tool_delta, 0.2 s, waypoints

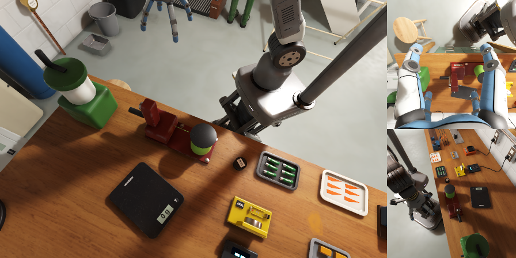R -59 369 521, 0 100 0, 37 0 -93, 126, tips 0 -72 123, 72 0 123, 0 72 123, -72 0 123. Camera 721, 5 90 42, 100 -5 0

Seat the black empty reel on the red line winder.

R513541522500500500472t500516499i480500500m500480500r520500500
